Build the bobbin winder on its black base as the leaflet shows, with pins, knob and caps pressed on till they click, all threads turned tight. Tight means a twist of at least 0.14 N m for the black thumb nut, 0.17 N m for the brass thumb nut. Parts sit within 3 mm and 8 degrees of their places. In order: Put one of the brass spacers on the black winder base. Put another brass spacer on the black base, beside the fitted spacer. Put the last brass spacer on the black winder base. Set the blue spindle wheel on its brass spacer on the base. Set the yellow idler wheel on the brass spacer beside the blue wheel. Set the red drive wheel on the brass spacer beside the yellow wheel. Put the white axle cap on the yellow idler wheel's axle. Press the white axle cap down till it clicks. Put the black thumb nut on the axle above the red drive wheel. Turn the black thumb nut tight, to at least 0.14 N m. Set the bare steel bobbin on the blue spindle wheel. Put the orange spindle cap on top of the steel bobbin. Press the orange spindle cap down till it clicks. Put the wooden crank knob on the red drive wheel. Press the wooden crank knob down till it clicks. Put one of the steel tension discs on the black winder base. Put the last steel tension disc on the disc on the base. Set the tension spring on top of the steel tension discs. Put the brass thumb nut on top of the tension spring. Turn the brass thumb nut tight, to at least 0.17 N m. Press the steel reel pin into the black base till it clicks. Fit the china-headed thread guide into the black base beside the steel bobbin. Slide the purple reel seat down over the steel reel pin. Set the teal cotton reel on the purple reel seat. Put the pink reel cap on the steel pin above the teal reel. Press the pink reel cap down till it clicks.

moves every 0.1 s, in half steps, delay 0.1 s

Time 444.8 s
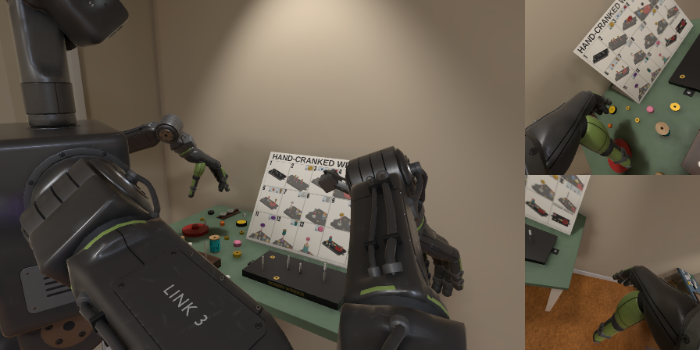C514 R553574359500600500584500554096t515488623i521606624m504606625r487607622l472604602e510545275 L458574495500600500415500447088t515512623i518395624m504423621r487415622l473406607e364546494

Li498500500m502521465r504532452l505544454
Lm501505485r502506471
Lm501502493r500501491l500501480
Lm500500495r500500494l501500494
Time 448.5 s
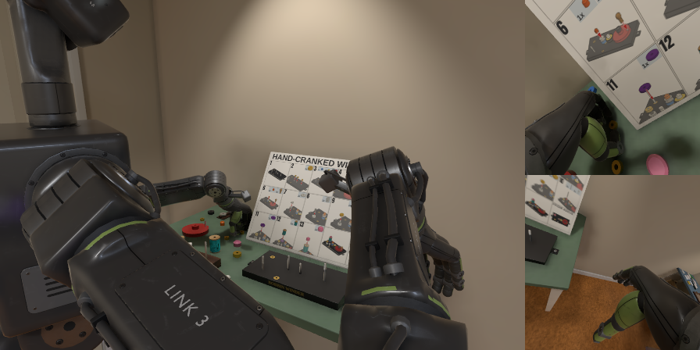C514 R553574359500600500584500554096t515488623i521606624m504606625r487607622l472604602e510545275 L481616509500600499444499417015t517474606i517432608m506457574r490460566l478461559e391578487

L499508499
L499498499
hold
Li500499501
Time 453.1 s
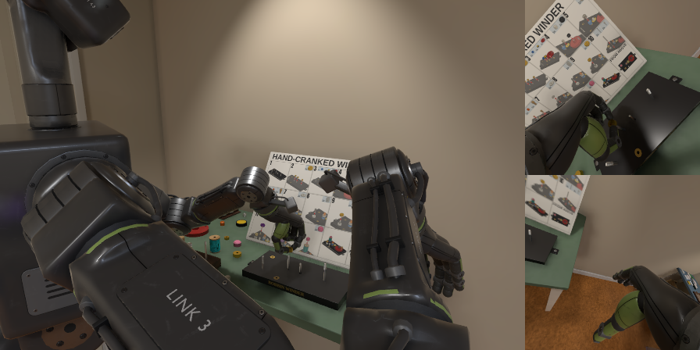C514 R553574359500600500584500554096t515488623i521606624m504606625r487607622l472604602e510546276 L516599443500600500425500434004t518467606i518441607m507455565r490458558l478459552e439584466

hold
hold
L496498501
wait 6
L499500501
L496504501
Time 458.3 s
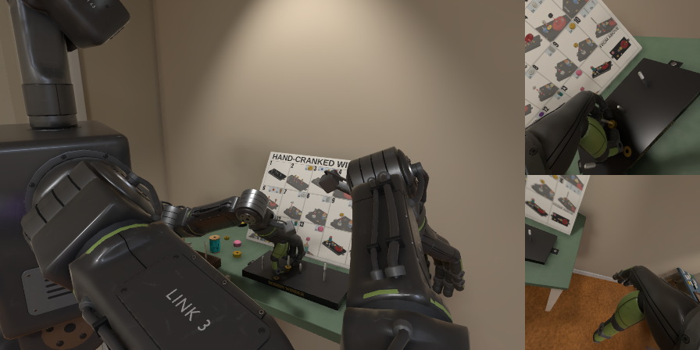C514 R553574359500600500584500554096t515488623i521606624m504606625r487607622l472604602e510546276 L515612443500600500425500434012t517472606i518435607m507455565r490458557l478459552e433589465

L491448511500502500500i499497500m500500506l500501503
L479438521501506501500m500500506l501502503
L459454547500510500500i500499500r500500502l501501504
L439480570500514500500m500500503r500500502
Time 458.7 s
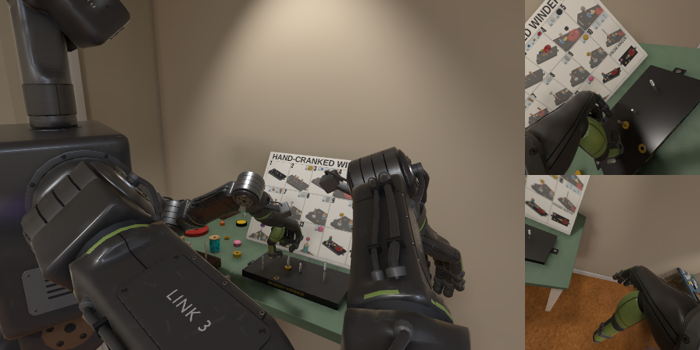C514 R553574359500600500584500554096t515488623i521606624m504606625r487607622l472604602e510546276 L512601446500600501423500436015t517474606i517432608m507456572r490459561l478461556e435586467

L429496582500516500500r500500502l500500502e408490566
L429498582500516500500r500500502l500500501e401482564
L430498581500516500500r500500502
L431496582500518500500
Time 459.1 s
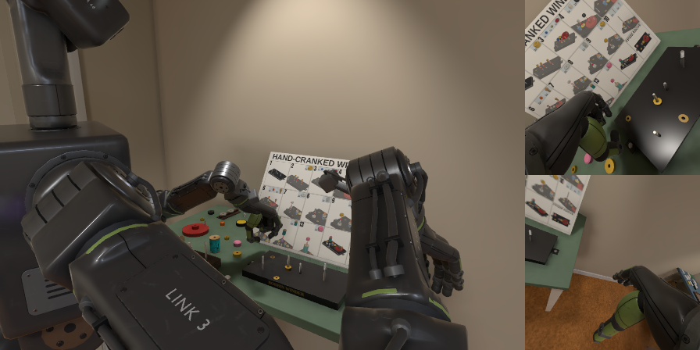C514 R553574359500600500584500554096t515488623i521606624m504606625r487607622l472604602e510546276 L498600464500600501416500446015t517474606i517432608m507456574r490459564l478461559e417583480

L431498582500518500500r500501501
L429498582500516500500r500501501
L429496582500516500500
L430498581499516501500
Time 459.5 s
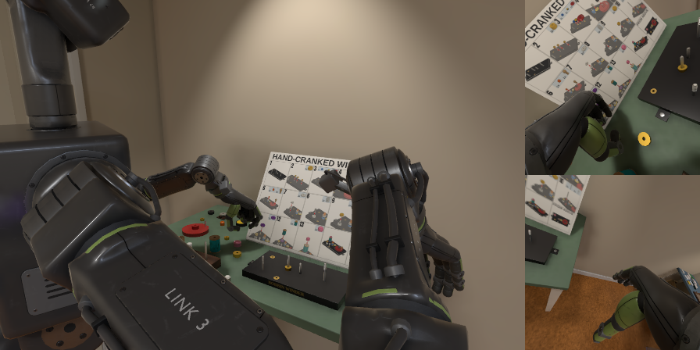C514 R553574359500600500584500554096t515488623i521606624m504606625r487607622l472604602e510546275 L483600482500600501410500457015t517474606i517432608m507456574r490460565l478461559e393576490

L433510578499516501500
L441524572500514500500
L461540546500508500500
L482548519500504500500
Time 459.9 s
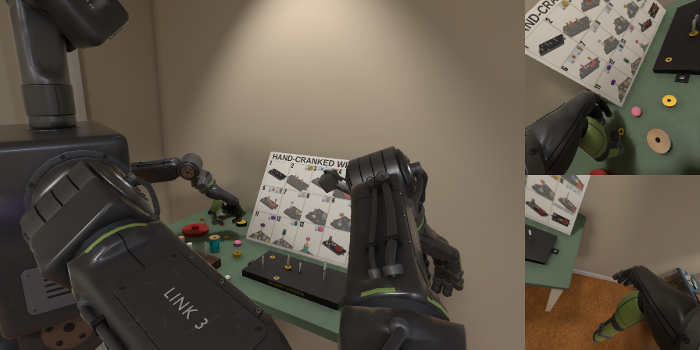C514 R553574359500600500584500554096t515488623i521606624m504606625r487607622l472604602e510546276 L470604498499600501406500467015t517474606i517432608m507456574r490460566l478461559e372562493

L496536504
hold
L499500499
hold
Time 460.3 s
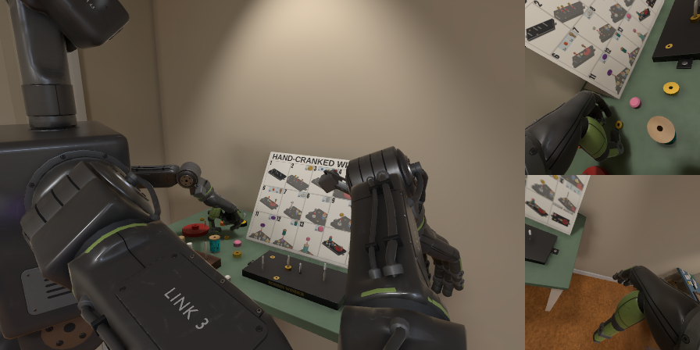C514 R553574359500600500584500554096t515488623i521606624m504606625r487607622l472604602e510546276 L469610499499600500405500468015t517474606i517432608m507456574r490460566l478461559e370562492

hold
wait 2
L501498499
hold
hold
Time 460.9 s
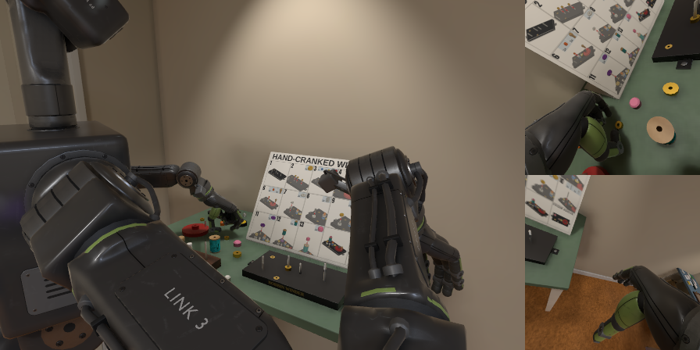C514 R553574359500600500584500554096t515488623i521606624m504606625r487607622l472604602e510546276 L469610499499600500405500468015t517474606i517432608m507456574r490460566l478461559e370562492

hold
L499500499
L500504500
L501508499
L501510499
L501510499
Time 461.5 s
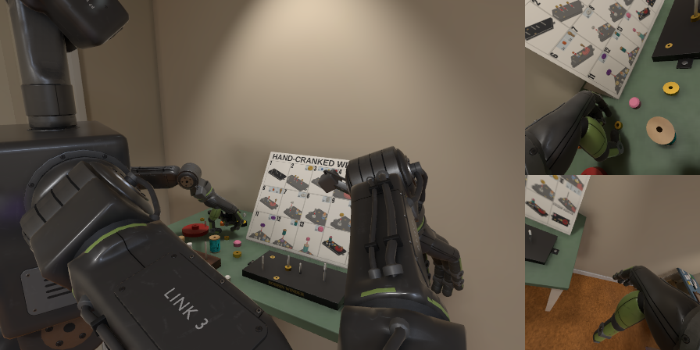C514 R553574359500600500584500554096t515488623i521606624m504606625r487607622l472604602e510546276 L469611499499600500405499468015t517474606i517432608m507456574r490460566l478461559e370563492

L500508500
L500508500
L500508500
L501508499
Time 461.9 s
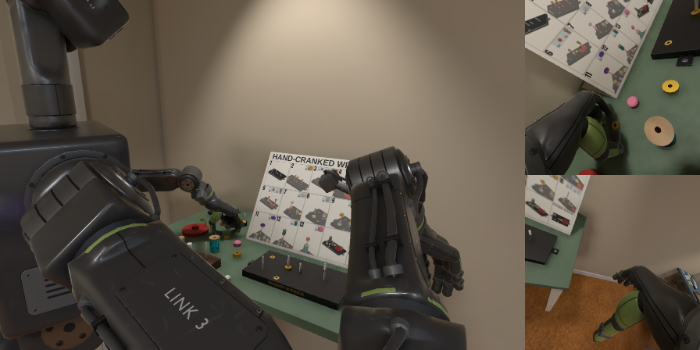C514 R553574359500600500584500554096t515488623i521606624m504606625r487607622l472604602e510546276 L470613499499600500405499468015t517474606i517432608m507456574r490460566l478461559e370564491

L500508500
L499510499
L499510499
L500508500
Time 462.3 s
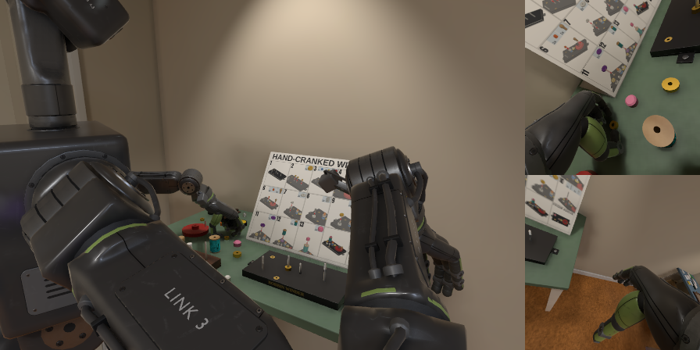C514 R553574359500600500584500554096t515488623i521606624m504606625r487607622l472604602e510546276 L470616499499600500405499468015t517474606i517432608m507456574r490460566l478461559e371565491

L500508500
L499510499
L499498499
Li500499501
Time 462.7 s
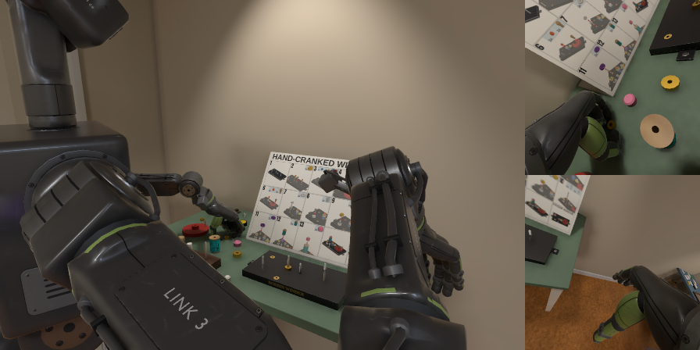C514 R553574359500600500584500554096t515488623i521606624m504606625r487607622l472604602e510546276 L470617499500600501405500468015t517474606i517433607m507456574r490460566l478461559e371566490

Li500499501
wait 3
Li499499501
L496500501
L494500502t500497500i500503501
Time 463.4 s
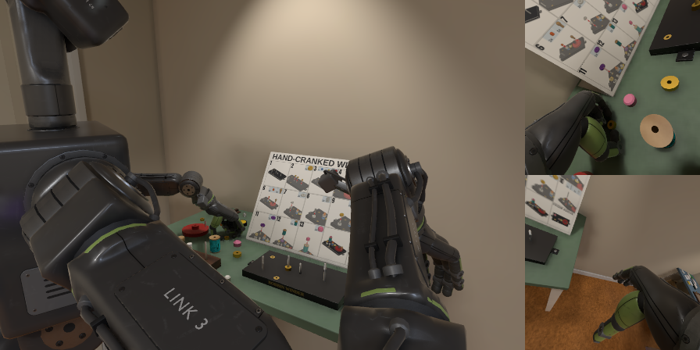C514 R553574359500600500584500554096t515488623i521606624m504606625r487607622l472604602e510546276 L470617499499600500405500468015t517474606i517432607m507456574r490460566l478461559e371566490

Lt500495500i500505500
Li501505500
Li501505500
Li500505500
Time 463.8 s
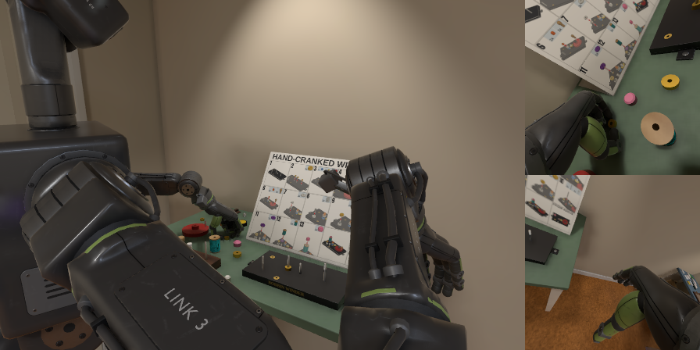C514 R553574359500600500584500554096t515488623i521606624m504606625r487607622l472604602e510546276 L470617499499600500405500468010t517471606i518436608m507456574r490460566l478461559e370566490

Lt500499500i500505500
Lt500498500i500505500
Lt500496500i500504500
Lt501500500i500501500
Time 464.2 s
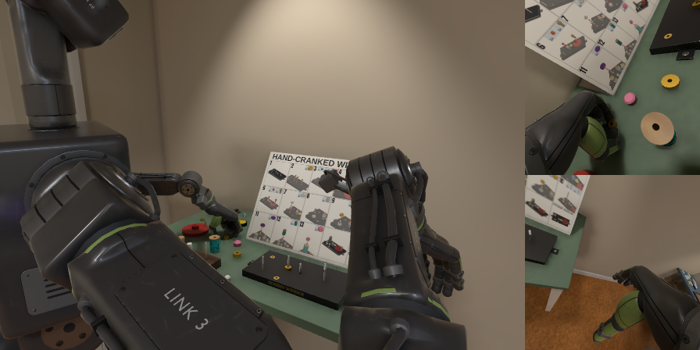C514 R553574359500600500584500554096t515488623i521606624m504606625r487607622l472604602e510546276 L470617499499600500405500468005t517469606i518441608m507456574r490460566l478461559e370566490

Lt501498498i501502498m500500498r500500499l501500499
Lt501497498i501503498m500500497r500500497l501499497
Lt500496498i500504498m500500497
Lt500497499i500504499m500500497r500500497
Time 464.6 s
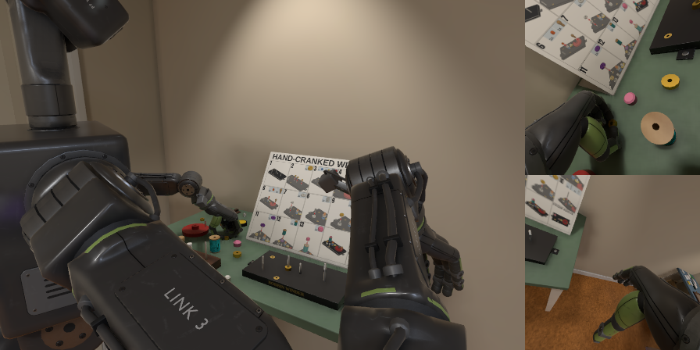C514 R553574359500600500584500554096t515488623i521606624m504606625r487607622l472604602e510546276 L470617499499600500405500468004t518467606i519441607m507456572r490460564l479461557e370566490

Lm500500497r500500497l500500498
Lm500500497l500500498
L500498500m500500497r500500497l500500498
L500486500m500500497l500499498
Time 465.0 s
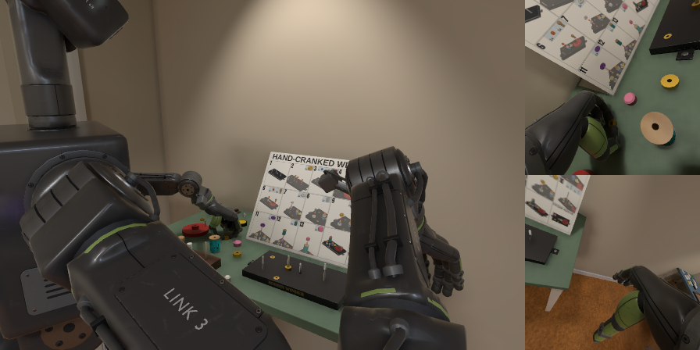C514 R553574359500600500584500554096t515488623i521606624m504606625r487607622l472604602e510546276 L469617499499600500405500468003t518467606i518441608m507456568r490460561l479460555e370566490

L500472500
L500444500m500499498r500499498l500499498
L500420497
L514422482
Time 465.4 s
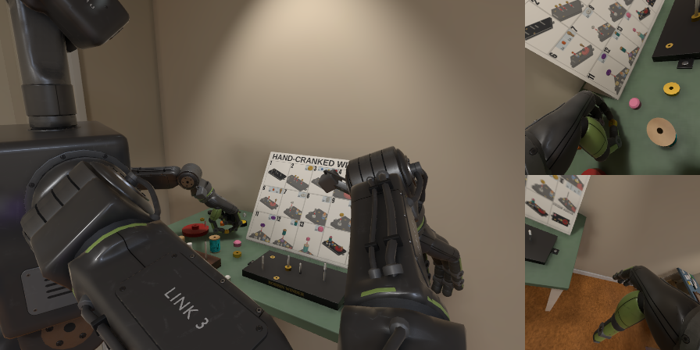C514 R553574359500600500584500554096t515488623i521606624m504606625r487607622l472604602e510546276 L470609499499600500405500468004t518467606i518441608m507455565r490459558l478459553e370563492

L534442459500502500500t499498499r500498499
L555468438499504499500
L565488426500506500500
L568496420500506500500
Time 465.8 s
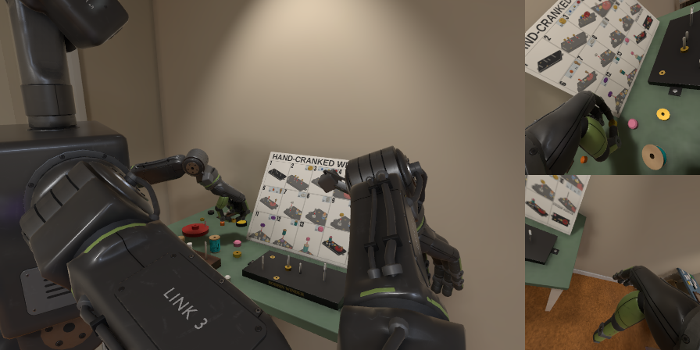C514 R553574359500600500584500554096t515488623i521606624m504606625r487607622l472604602e510546276 L478598489500600500405500470004t517467606i518441608m507455565r490457557l478459552e379566493

L568498420500504500500
L568498420500504500500
L568498420499504499500
L568498420500504497500
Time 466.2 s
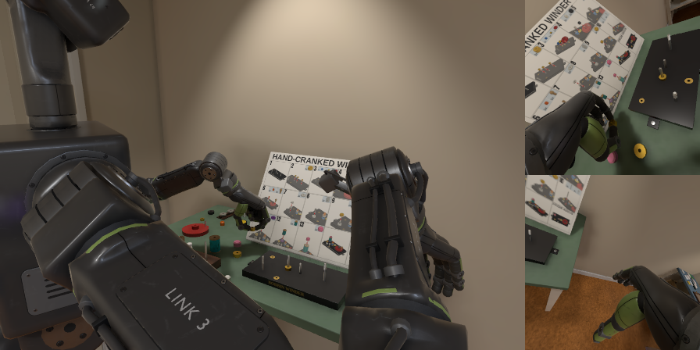C514 R553574359500600500584500554096t515488623i521606624m504606625r487607622l472604602e510546276 L494598472499600500404499473004t517467606i518441608m507455565r490457557l478459552e399576489

L567498419501506499500
L566498420500506500500
L567498422499504499500
L567498422499504499500
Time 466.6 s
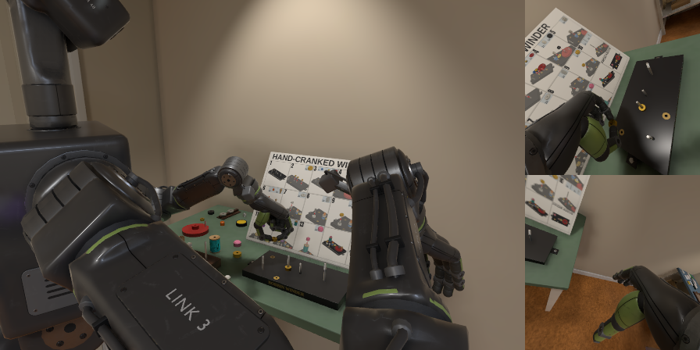C514 R553574359500600500584500554096t515488623i521606624m504606625r487607622l472604602e510546276 L509598455500600500403500477004t517467606i518441608m507455565r490457557l478459552e419581482

L565498423500506500500
L550510439
L532524461500502497500
L514522482
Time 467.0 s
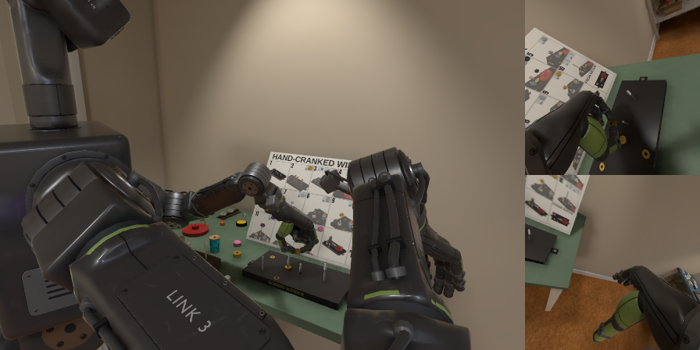C514 R553574359500600500584500554096t515488623i521606624m504606625r487607622l472604602e510546276 L522600440499600500402499480004t517467606i518441608m507455565r490457557l478459552e436581471

Li501505497
hold
hold
L497498500
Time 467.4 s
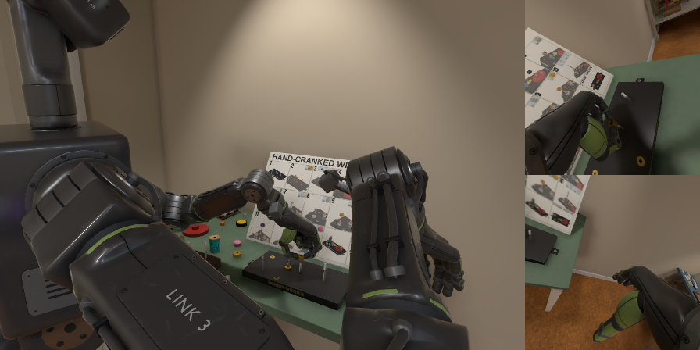C514 R553574359500600500584500554096t515488623i521606624m504606625r487607622l472604602e510546276 L523602439500600500402500480004t517467606i518441608m507455565r490457557l478459552e436583469

hold
hold
hold
L496498501
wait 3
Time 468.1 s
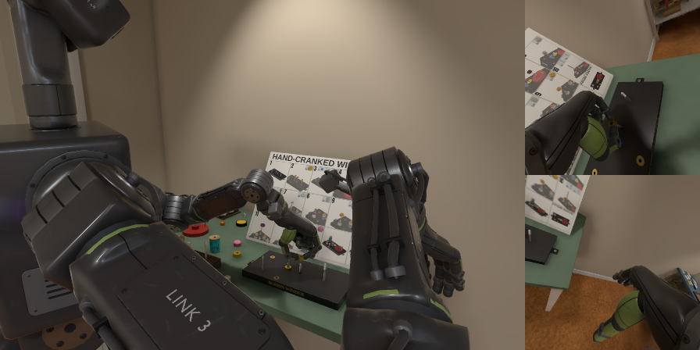C514 R553574359500600500584500554096t515488623i521606624m504606625r487607622l472604602e510546276 L523602438500600500402500480004t517467606i518441608m507455565r490457557l478459552e436583469

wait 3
L499500501
L499504501
L499508501
L499508501
L497508500
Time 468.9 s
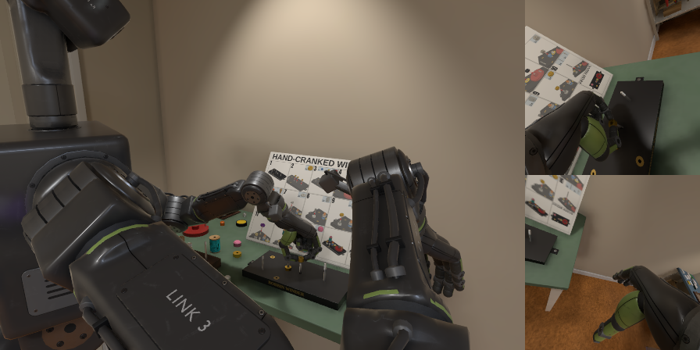C514 R553574359500600500584500554096t515488623i521606624m504606625r487607622l472604602e510546276 L523604439500600500402500480004t517467606i518441608m507455565r490457557l478459552e436583469

L497508500
L497508500
L496506501
L497506503
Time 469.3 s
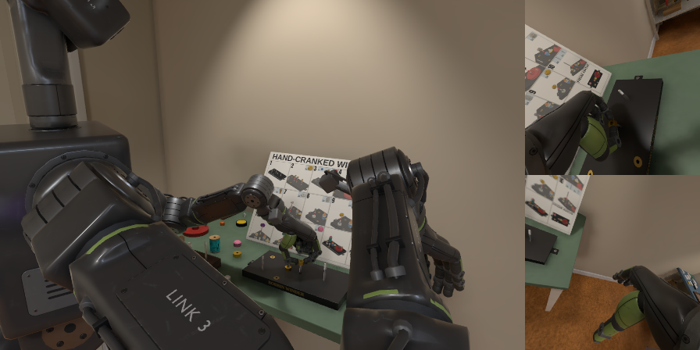C514 R553574359500600500584500554096t515488623i521606624m504606625r487607622l472604602e510546276 L523606439500600500402500480004t517467606i518441608m507455565r490457557l478459552e435584469

L499508501
L497510500
L497510500
L499508501e500498503
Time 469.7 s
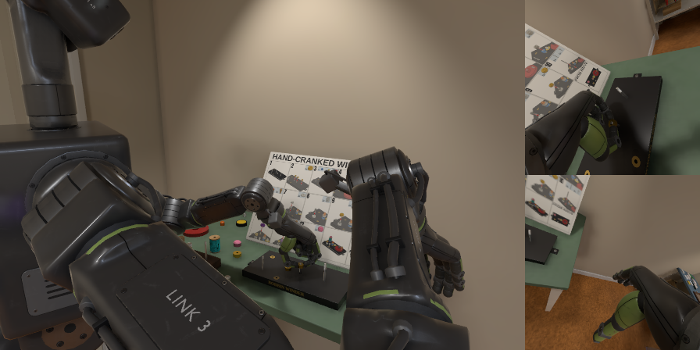C514 R553574359500600500584500554096t515488623i521606624m504606625r487607622l472604602e510546276 L523608439500600500402500480004t517467606i518441608m507455565r490457557l478459552e434585469

L499508501
L497508500
L497510500
L499510501
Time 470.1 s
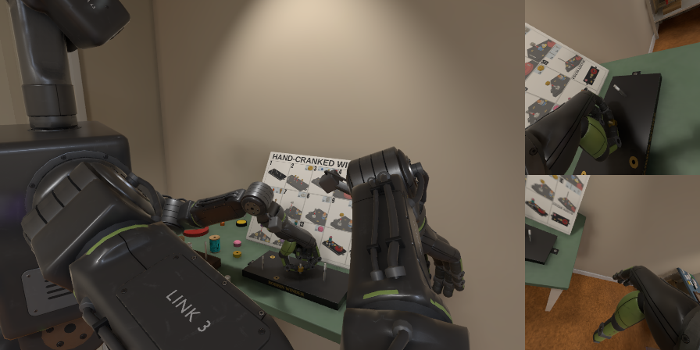C514 R553574359500600500584500554096t515488623i521606624m504606625r487607622l472604602e510546276 L523610439500600500402500480004t517467606i518441608m507455565r490457557l478459552e434585469

L499508501
L497508500
L497510500
L499498501
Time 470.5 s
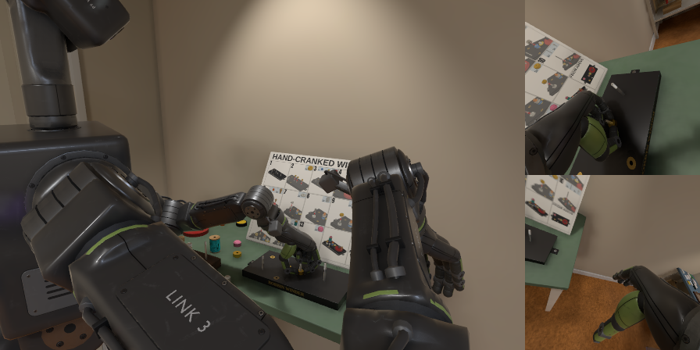C514 R553574359500600500584500554096t515488623i521606624m504606625r487607622l472604602e510546276 L523612439501600500402501480004t517467606i518441607m507455565r490457557l478459552e433586469

hold
hold
L497498500
hold
